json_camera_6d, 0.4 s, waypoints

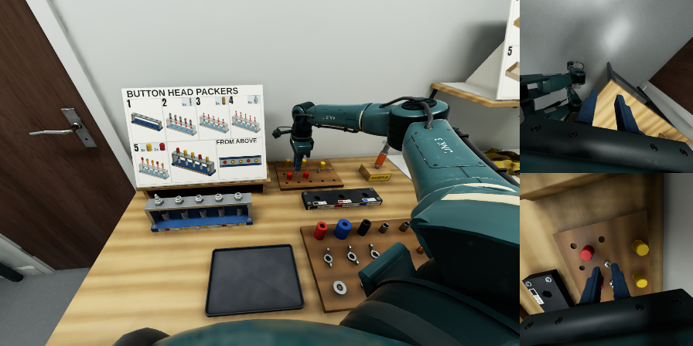R 143 -28 730, 1 78 63, -8 -63 77, 18. L -436 194 165, -1 78 63, -50 -55 67, 29. Base. Head -30 39. Camera 492, 0 -78 -63
{"right": {"position": [0.143, -0.028, 0.730], "rotation": [-0.997, 0.062, -0.054, -0.081, -0.628, 0.774], "gripper": 0.018}, "left": {"position": [-0.436, 0.194, 0.165], "rotation": [-0.864, 0.311, -0.395, -0.503, -0.547, 0.669], "gripper": 0.029}, "base": [0.000, 0.000, 0.000], "head": [-0.530, 0.680]}

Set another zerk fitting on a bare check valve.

{"right": {"position": [0.144, -0.007, 0.748], "rotation": [-0.996, 0.068, -0.049, -0.081, -0.629, 0.773], "gripper": 0.018}, "left": {"position": [-0.436, 0.194, 0.165], "rotation": [-0.864, 0.311, -0.395, -0.503, -0.547, 0.669], "gripper": 0.029}, "base": [0.000, 0.000, 0.000], "head": [-0.529, 0.680]}
